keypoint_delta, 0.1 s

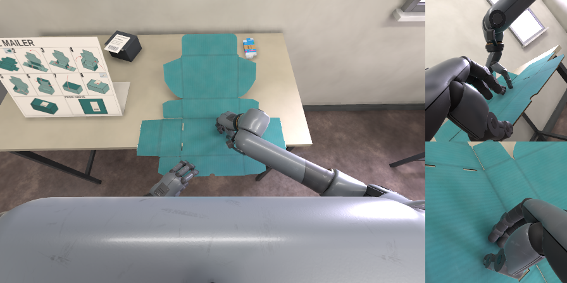R 51 665 345, 2 100 -2, -60 3 80, 20, tips 17 28 124, 25 64 125, 6 65 125, -14 65 121. L -81 636 153, 44 75 50, -49 67 -56, 48, tips 17 -14 124, 26 -78 125, 6 -79 124, -15 -79 121. Base. Head 0 65. Camera 1485, 0 91 42, 100 0 0

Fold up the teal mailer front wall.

R500512500508498491500500502t500500500i501514503m500500501 L499507502500502500504494504t500500500i500500500m500500500r500501500 B500500500
